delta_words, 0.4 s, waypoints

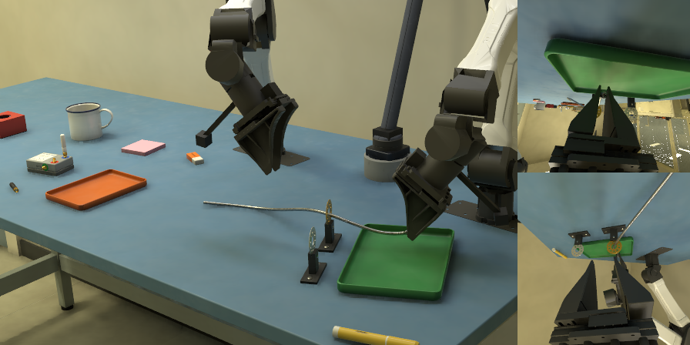R -10 494 1414, 52 77 -36, 40 16 90, 34. L 228 600 1336, -63 76 14, -29 -7 -95, 11. Camera 634, -2 34 94, 100 6 0

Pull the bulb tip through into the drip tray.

R right 1 away 1 tipaway 0 close 1 L right 4 down 4 tipnear 1 cw 1 tipright 1 close 10
